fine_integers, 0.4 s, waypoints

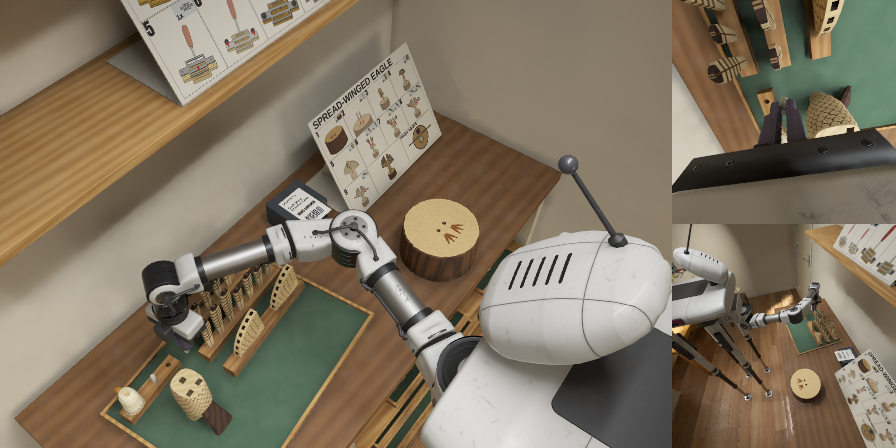R 798 170 982, 1 1 -100, -99 -11 -1, 8. Base. Camera 118 504 2209, 39 -49 -78, -79 -61 -1
79809,17035,98240,-23316,20886,-77,842,0,0,0

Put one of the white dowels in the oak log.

71778,4071,102415,-23266,21124,38,5,-2,-7,1
